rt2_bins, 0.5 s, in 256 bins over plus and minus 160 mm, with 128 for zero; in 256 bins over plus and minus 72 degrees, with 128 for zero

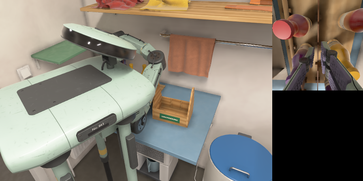R 522 497 160, 0 0 -100, 94 35 0, 14. Base. Camera -157 -571 817, 49 67 -56, 78 -63 -6

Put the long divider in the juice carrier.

0 129 128 83 128 128 127 224 128 128 128
